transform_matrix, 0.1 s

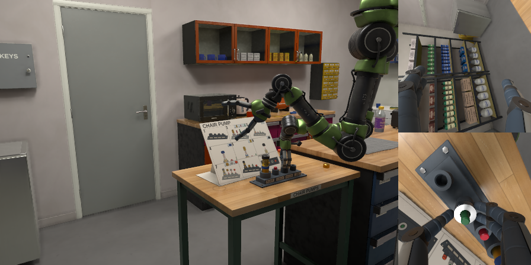R 455 -38 75, -1 0 -100, -55 83 1, 34, tips 0 -26 145, 12 25 146, -12 25 147. L 528 412 367, 87 36 -34, -31 -14 -94, 126, tips 0 75 145, 12 -74 147, -12 -74 147. Base. Camera -13 1423 537, 56 -81 -19, -82 -57 -2
right matrix: -0.832 -0.554 -0.006 0.455 -0.554 0.832 0.003 -0.038 0.003 0.006 -1.000 0.075; gripper: 0.034; thumb: 0.000 -0.026 0.145; index: 0.012 0.025 0.146; middle: -0.012 0.025 0.147
left matrix: 0.389 -0.312 0.866 0.528 -0.921 -0.138 0.364 0.412 0.006 -0.940 -0.341 0.367; gripper: 0.126; thumb: 0.000 0.075 0.145; index: 0.012 -0.074 0.147; middle: -0.012 -0.074 0.147
base: 0.000 0.000 0.000

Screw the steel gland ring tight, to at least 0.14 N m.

right matrix: -0.331 -0.944 0.001 0.455 -0.944 0.331 -0.004 -0.038 0.003 -0.002 -1.000 0.076; gripper: 0.042; thumb: 0.000 -0.030 0.146; index: 0.012 0.029 0.146; middle: -0.012 0.029 0.147
left matrix: 0.389 -0.312 0.867 0.527 -0.921 -0.137 0.365 0.412 0.005 -0.940 -0.341 0.367
